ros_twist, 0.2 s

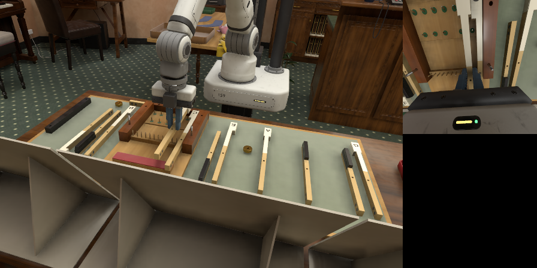R 563 -110 92, 0 0 -100, -1 100 0, 12. Base. Camera 1230 125 529, -81 -19 -55, -25 97 4

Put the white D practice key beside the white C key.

twist: {linear: {x: 0.001, y: -0.001, z: -0.011}, angular: {x: 0.00, y: 0.00, z: 0.00}}
gripper: {position: 0.000}
cmd_vel: {linear: {x: 0.000, y: 0.000}, angular: {z: 0.00}}
